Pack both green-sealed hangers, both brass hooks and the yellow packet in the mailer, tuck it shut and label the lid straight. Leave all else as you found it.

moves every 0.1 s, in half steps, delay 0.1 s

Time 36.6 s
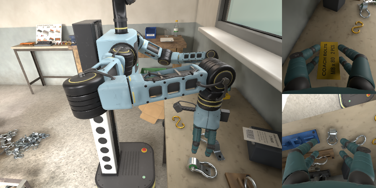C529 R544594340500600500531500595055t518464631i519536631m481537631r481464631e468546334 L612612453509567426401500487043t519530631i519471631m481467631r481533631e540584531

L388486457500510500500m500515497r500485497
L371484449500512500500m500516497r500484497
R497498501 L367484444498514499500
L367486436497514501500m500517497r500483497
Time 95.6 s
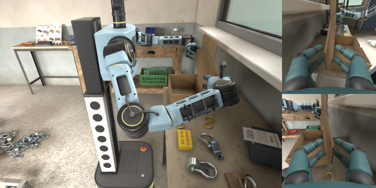C529 R581578414526524594597495475028t518478631i519522631m481522631r481478631e493578347 L589578512509524403400505492029t518522631i519478631m481478631r481522631e509566581

R494498446t500494500i500506500m500507500r500493500 L500498552m500502499e499488506
R491500427498500500500t500482500i500518500m500518500r500482500 L499504573502500500500t500496499i500506499m500507498r500495499
R489502421492498501500 L491512580504504502500t501500500i500500501m500501500r500501500
R485508425480494502500i500512500r500488500 L468536574513510505500t500496499i500506499m500506499r500495499
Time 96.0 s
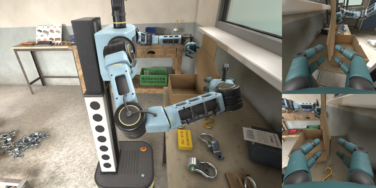C529 R581578406526524594597495474049t518467631i519532631m481532631r481468631e491577346 L590578520509524403400505492025t518521631i519480631m481481630r481520630e508564582

R484514431468492502500 L445560567521518506500t500500501i500499501m500498501r500501501
R481518438460490503500 L427580561529524507500i500499500
R479522440454488503500 L422584556531526508500
R479522442452488504500 L438564541523520505500
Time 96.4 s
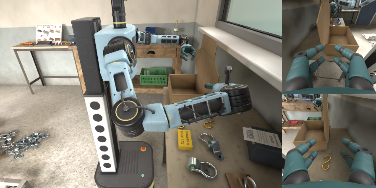C529 R578581395522539589598493479063t518460631i519539631m481539631r481460631e490572343 L582587530500534406400503501024t518520631i519480631m481480631r481520631e506562584

R481524444450488504500 L463538525515512504500
R482526446450488504500
R482528448450490504500 L492506503
R482530452450490504500
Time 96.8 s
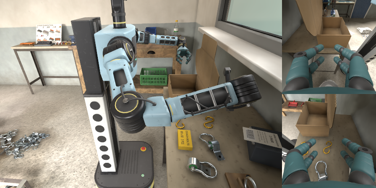C529 R575585387515561578599490488063t518460631i519540631m481540631r481460631e491565341 L576594535493542409400500508025t518521632i519479631m481480631r481521631e503561585

R483534456450490504500
R483538462450488506500
R486540463450488506500
R488544467450488504500
